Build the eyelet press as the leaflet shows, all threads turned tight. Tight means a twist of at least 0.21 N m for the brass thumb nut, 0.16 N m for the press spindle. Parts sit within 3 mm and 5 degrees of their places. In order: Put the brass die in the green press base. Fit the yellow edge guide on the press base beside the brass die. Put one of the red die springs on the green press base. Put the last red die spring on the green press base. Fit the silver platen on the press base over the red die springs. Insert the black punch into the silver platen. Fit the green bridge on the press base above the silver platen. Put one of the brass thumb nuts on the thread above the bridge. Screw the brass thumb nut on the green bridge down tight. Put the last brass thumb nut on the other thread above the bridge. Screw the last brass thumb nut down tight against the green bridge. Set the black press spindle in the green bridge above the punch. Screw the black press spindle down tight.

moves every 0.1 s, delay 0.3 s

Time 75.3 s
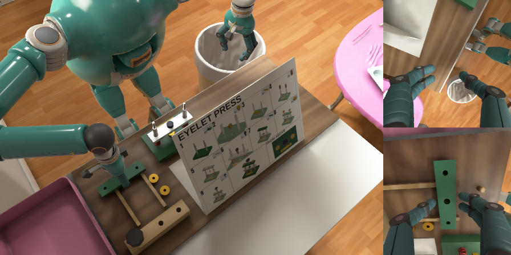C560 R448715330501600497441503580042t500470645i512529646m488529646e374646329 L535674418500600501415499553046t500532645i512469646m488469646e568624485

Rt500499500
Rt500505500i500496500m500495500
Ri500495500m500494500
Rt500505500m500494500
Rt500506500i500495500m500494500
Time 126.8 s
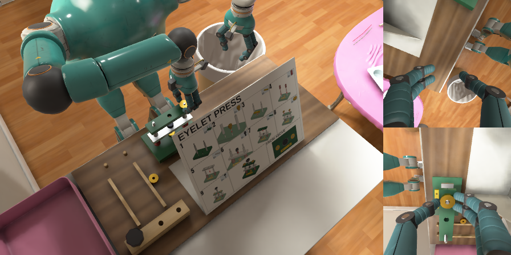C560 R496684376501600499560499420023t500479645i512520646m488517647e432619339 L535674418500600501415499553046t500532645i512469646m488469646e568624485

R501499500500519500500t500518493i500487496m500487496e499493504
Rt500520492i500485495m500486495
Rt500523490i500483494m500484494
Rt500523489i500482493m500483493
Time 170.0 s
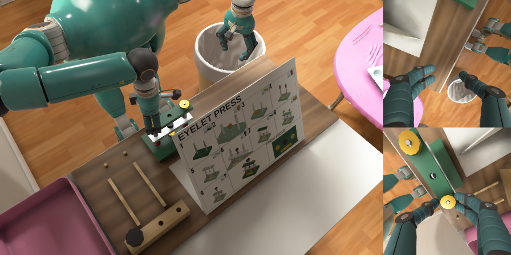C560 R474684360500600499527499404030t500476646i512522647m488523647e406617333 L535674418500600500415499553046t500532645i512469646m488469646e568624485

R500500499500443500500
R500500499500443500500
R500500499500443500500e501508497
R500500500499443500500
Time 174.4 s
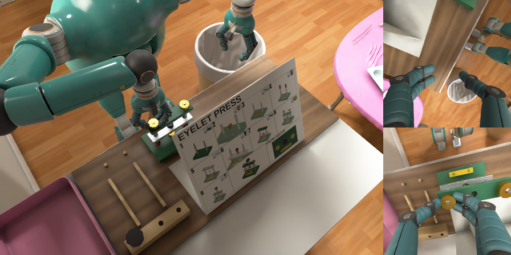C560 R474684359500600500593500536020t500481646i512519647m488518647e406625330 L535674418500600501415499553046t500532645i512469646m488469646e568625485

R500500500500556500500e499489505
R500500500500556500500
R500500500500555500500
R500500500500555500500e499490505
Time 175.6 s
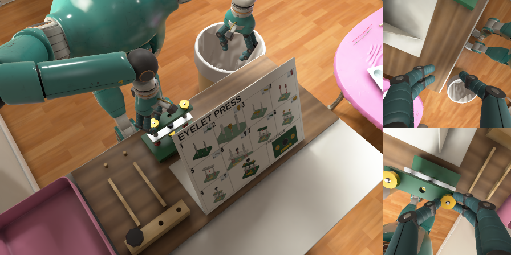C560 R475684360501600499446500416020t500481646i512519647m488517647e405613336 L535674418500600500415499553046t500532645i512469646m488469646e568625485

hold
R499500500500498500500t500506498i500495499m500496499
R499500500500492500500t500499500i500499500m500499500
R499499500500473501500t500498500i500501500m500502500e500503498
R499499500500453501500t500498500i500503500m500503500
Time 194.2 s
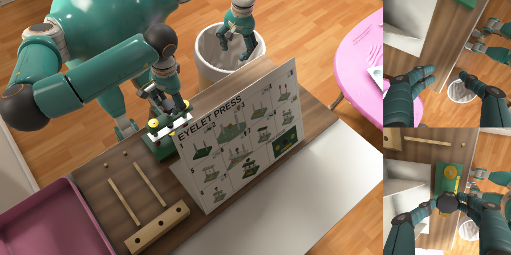C560 R485674367501600499427501568038t500472645i512526646m488527646e421625332 L535674418500600501415499553046t500532645i512469646m488469646e568624485

R500500501500543500500t500513496e497491503
R501500501500554500500i500491498m500490498
R501500501500558500500t500513497i500492498e497487505
R501500500500558500500t500512497m500491498
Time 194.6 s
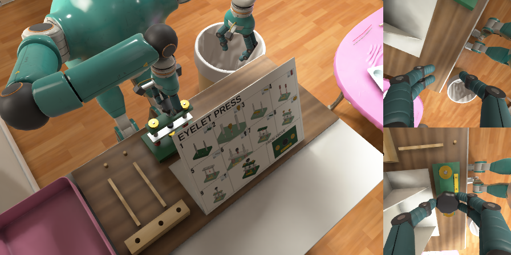C560 R485674367500600499458501591038t500472645i512526646m488527646e420623333 L535674418500600501415499553046t500532645i512469646m488469646e568624485

R501500500500559499500e496488505
R501500500500559499500
R501500499500559500500e497486507
R501500499500559500500
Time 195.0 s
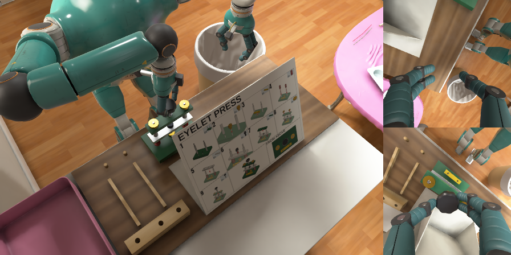C560 R485674368500600499533501594038t500472645i512526646m488528646e419619334 L535674418500600500415499553046t500532645i512469646m488469646e568624485

R501500499500559500500i500492498e497487507
R500500499500558500500
R500500499500558500500e497486508
R500500499500559500500
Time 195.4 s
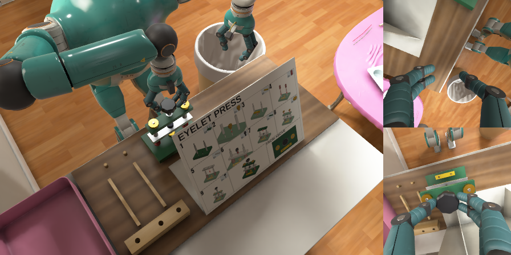C560 R485674368500600500594500533038t500472645i512526646m488528647e418614337 L535674418500600501415499553046t500532645i512469646m488469646e568624485

R500500499500559500500e497486509
R500500499500559500500
R499500499500558500500
R499500499500556500500e499494505
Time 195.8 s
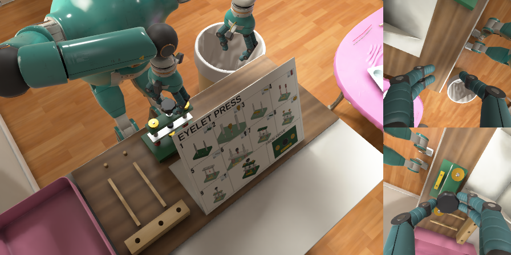C560 R486674368501600500585499448038t500472645i512526646m488528647e417608340 L535674418500600500415499553046t500532645i512469646m488469646e568624485

R499500499500556500500e500499501
R499500499500556500500
R499500500500557500500
R499500500500557501500
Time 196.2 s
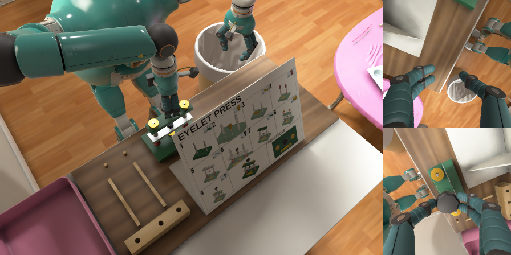C560 R486674368501600500516499401038t500472645i512526646m488528647e416604344 L535674418500600501415499553046t500532645i512469646m488469646e569624485

R499500500500538501500
R498500501500515500500
hold
hold
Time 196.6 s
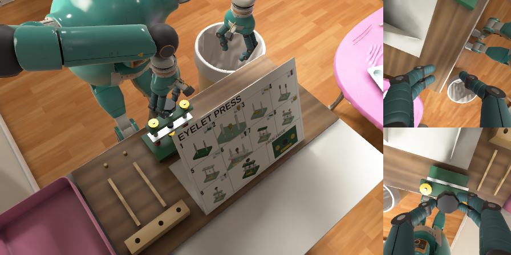C560 R486674368500600499438500421038t500472645i512526646m488528647e416601346 L535674418500600501415499553046t500532645i512469646m488469646e568624485

R500499500500500500500
hold
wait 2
R499500501t500511497i500493498m500492498
R499500501500498500500t500505499i500497499m500496499
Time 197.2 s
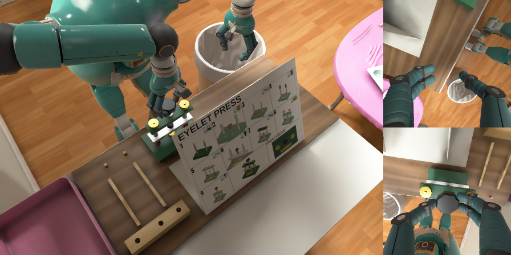C560 R486674368501600499433500426038t500472645i512526646m488528647e416600347 L535674418500600501415499553046t500532645i512469646m488469646e568624485

R498500501501492501500t500499500i500501500m500501500e501510492
R498500500501473501500t500498500i500501500m500501500e502525480
R498501499500453500500t500497500i500502500m500503500
R499501499500445500500t500497500i500503500m500504500
R499500500500445500500t500498500
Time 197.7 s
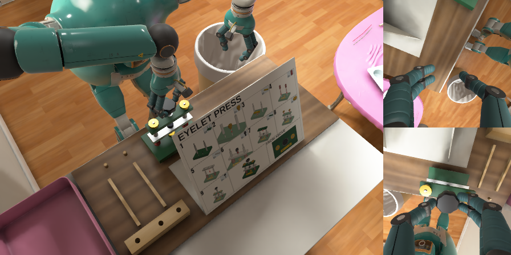C560 R486674368500600500441500419041t500470645i512528646m488529647e416602345 L535674418500600501415499553046t500532645i512469646m488469646e568624485

R500500500500444500500t500498500e502512493
R500500500500444500500t500499500i500503500
R500500500500444500500i500502500
R500500500500444500500e502511494
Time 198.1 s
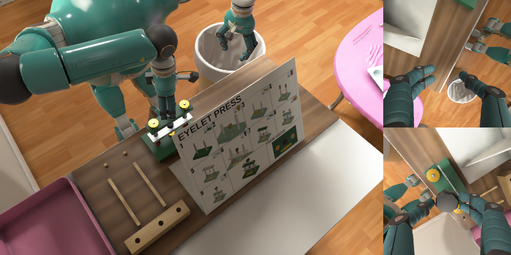C560 R485674368500600500519499402047t500467645i512530647m488532647e417611338 L535674418500600500415499553046t500532645i512469646m488469646e568624485

R500500500500444500500
R500500500500444500500
R500501499500444500500e502511495
R500500499500445500500e500506497
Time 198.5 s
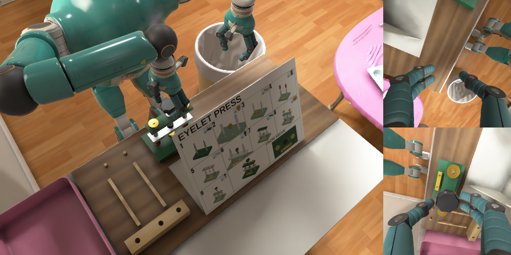C560 R485674367501600499591499459049t500466645i512532647m488532647e418618335 L535674418500600500415499553046t500532645i512469646m488469646e568624485

R500500500499444500500e501505498
R500500500499444500500
R500500500500444500500e502510496
R500500500500444500500
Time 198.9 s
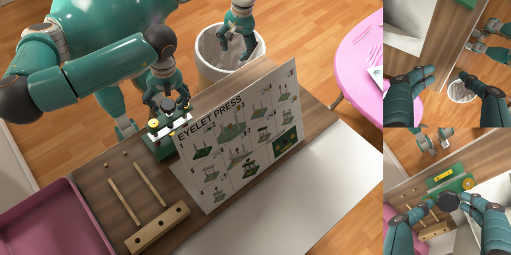C560 R485674367501600499595499532049t500466645i512532647m488532647e419621333 L535674418500600501415499553046t500532645i512469646m488469646e568624485

R500500500500444500500
R500500500500444500500e504511497
R501500500500444500500
R501500500500444500500e504509498
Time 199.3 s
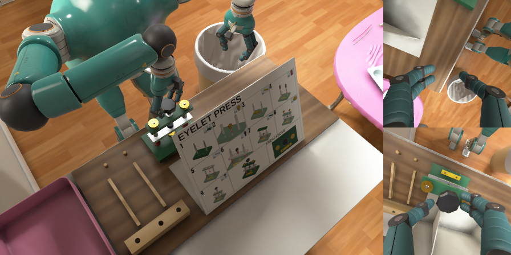C560 R485674367501600499538500592049t500466645i512532647m488532647e420625332 L535674418500600500415499553046t500532645i512469646m488469646e568624485

R500500500499444500500
R500500500499444500500
R500501500500443500500e505509499
R500500500500444500500e502505499
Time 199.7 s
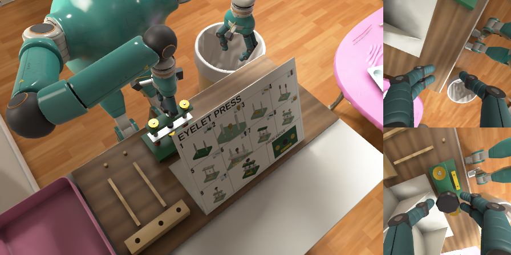C560 R485674367501600500447501584049t500466645i512532647m488532647e422631330 L535674418500600501415499553046t500532645i512469646m488469646e568624485

R500500500500444500500e500500500
R500500500500448500500
R500500500500468500500e500500500
R500500500500489500500
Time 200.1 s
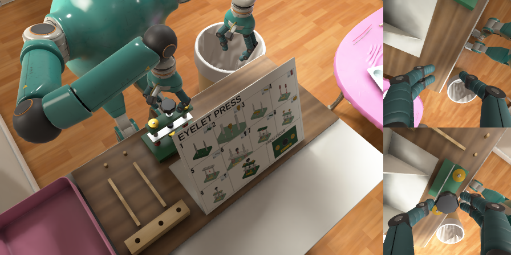C560 R485674367501600500403501525049t500466645i512532647m488532647e423634330 L535674418500600500415499553046t500532645i512469646m488469646e568624485

hold
hold
R500501500500501500500t500504500i500496500m500496500
R500501500499502500500t500505500i500495500m500495500
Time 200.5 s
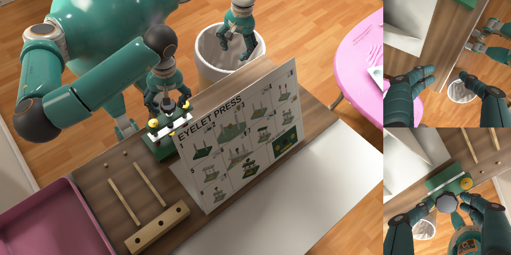C560 R485674367501600500401501486049t500466645i512532647m488532647e423634330 L535674418500600500415499553046t500532645i512469646m488469646e568624485

R500500500499503500500t500505500m500495500
R500500500500504500500t500499500i500495500m500495500
R500500500500509500500t500499500i500495500m500495500
R500500500500518500500i500495500m500499500
R500500500500535500500t500503500i500499500m500499500
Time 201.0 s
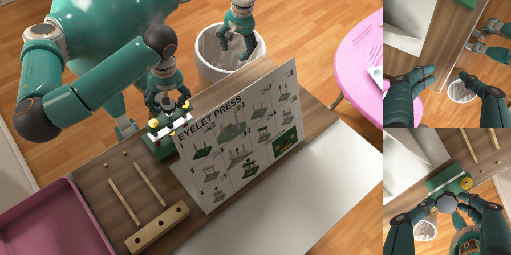C560 R486674367501600499401501488042t500469646i512528647m488529647e423633330 L535674418500600501415499553046t500532645i512469646m488469646e568624485

R500500500500551500500t500508498i500498499m500496499
R501500500500557500500t500512497i500495498m500492498e496487503
R501500500500559500500t500510498
R500500500500559499500t500506499i500495499
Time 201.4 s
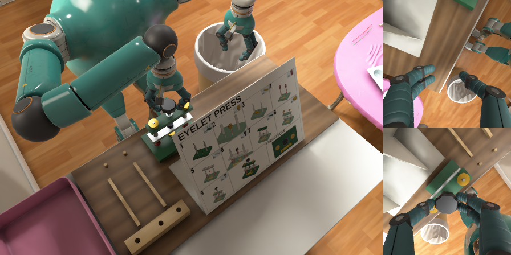C560 R485674367500600499404501529041t500469646i512525647m488528647e423632330 L535674418500600501415499553046t500532645i512469646m488469646e568624485

R500500500500559499500t500507499i500494499m500491498e494488503
R501500500500559500500t500508498i500493499m500490498
R501500499500559500500t500509497i500492498m500489497
R501500499500559500500e495487504
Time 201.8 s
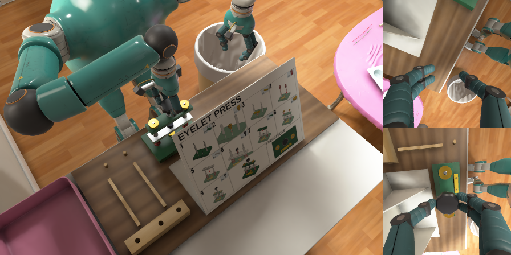C560 R485674367500600499452501588039t500471645i512526646m488528647e421628331 L535674418500600500415499553046t500532645i512469646m488469646e568624485

R501500499500559500500t500509498
R501499498500559500500
R500499498500560500500e495487505
R500500498499559500500
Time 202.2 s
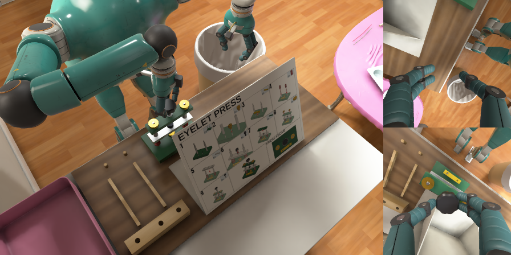C560 R485675368500600500538500592038t500471645i512526646m488528647e419622333 L535674418500600500415499553046t500532645i512469646m488469646e568624485

R500500497499559500500e495486506
R500500497500559500500
R499500497500559500500
R499500497500559500500e496486508
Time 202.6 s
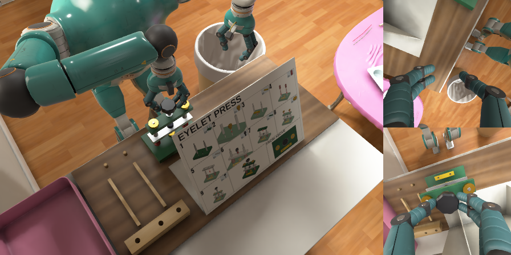C560 R485675368500600500596500528038t500471645i512526646m488528647e418617335 L535674418500600500415499553046t500532645i512469646m488469646e568624485

R498500498500560500500
R498500498500560501500
R498500498500558501500e498486509
R498500498499558501500
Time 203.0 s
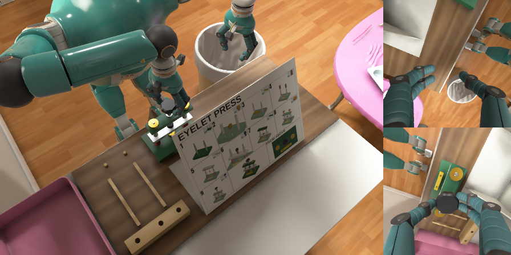C560 R486675368501600500575499434038t500471645i512525646m488527647e417610339 L535674418500600501415499553046t500532645i512469646m488469646e569625485

R498500499499559500500
R498500499500559500500e497484512
R498500500500555500500
R498499500500534501500
